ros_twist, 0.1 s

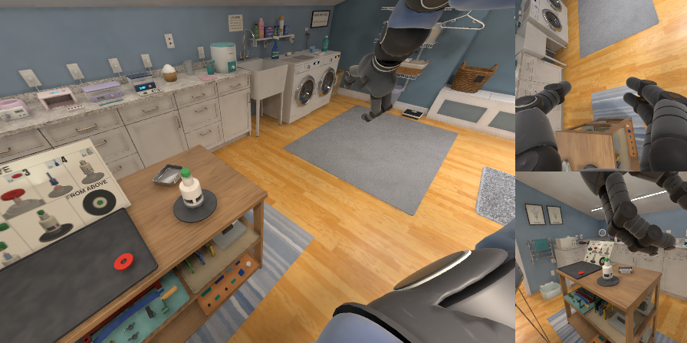R 561 -604 1200, 52 -45 -72, -84 -13 -53, 94, tips 0 -64 177, 15 53 178, -15 53 178. Camera 129 -44 1431, 70 -32 -64, -42 -91 0

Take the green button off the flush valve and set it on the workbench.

twist: {linear: {x: -0.015, y: -0.041, z: -0.091}, angular: {x: 0.55, y: -0.35, z: -0.36}}
gripper: {position: 0.075}
thumb: {thumb_x: 0.000, thumb_y: 0.028, thumb_z: 0.000}
index: {index_x: 0.000, index_y: -0.037, index_z: 0.000}
middle: {middle_x: 0.000, middle_y: -0.037, middle_z: 0.000}
